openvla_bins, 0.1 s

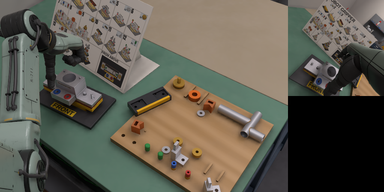R -233 -80 1009, 0 69 72, 51 -62 60, 83, tips 19 -13 147, 19 125 148, 8 53 90, -13 48 79. Base. Camera 819, -1 -69 -73

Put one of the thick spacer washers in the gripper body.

132 128 127 128 130 131 181 128 129 128 128 125 129 128 128 128 128 128 128 128 128 128
